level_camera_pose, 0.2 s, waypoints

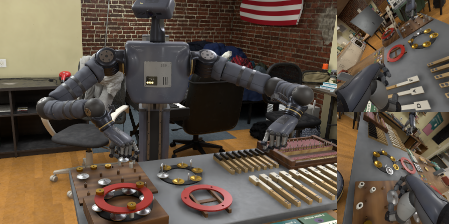R -149 523 1184, 1 100 -1, 95 -1 -30, 22, tips 16 21 107, 17 72 108, 6 44 65, -10 41 58, -22 41 53. L 382 452 1135, 0 100 0, 82 0 57, 31, tips 16 -15 107, 16 -79 108, 6 -44 74, -9 -40 66, -21 -39 59. Base. Camera 584, 1 27 96, 100 -3 0
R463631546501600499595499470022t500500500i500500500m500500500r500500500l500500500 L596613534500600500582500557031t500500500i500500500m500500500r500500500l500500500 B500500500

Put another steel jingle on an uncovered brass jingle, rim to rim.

R484629554501600498595498470007t500504499i501495499r501499500l501499501 L596613534499600500582501557031i500501500r500501500
